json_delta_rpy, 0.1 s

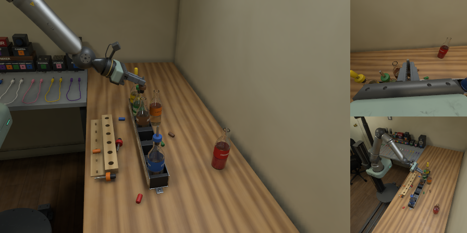R 661 35 251, 90 3 -44, 4 -100 1, 8. Base. Camera 516 -839 655, 27 80 -53, 96 -27 9

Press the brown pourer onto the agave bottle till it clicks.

{"arm": {"position": {"x": 0.1, "y": -0.1, "z": -5.0}, "rotation": {"roll": 0.0, "pitch": -1.3, "yaw": 0.1}, "grip": 0.00}}
